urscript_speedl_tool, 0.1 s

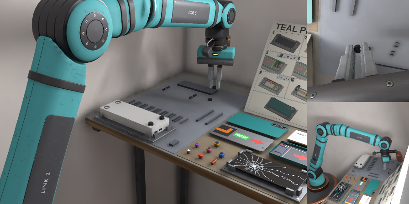R 187 457 1132, 0 100 0, -97 0 26, 11. Camera 1337, -1 41 91, 100 2 0

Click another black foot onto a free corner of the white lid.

speedl(in_tool([0.086, 0.191, 0.005, 0.01, -0.01, 0.33]), a=5)
rq_move(255)
